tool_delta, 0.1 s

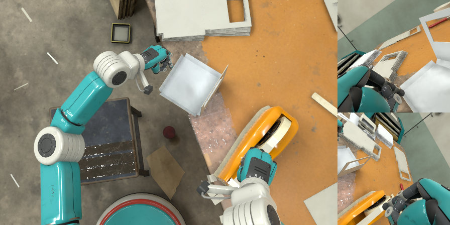R 140 581 3, 1 100 4, 42 -4 91, 0, tips 14 29 54, 12 30 82, 4 29 49, -6 26 44, -15 26 39. L 11 768 232, 49 87 -11, -60 24 -76, 0, tips 14 -30 53, 12 -32 82, 4 -29 49, -7 -27 44, -15 -25 39. Camera 829, 1 99 15, 100 -1 0

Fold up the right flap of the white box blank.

R546502523496502499500t501501500i500502500m500500501r500500500l500500500 L502496507500500501500i500499500m500500500r500500501l500500501
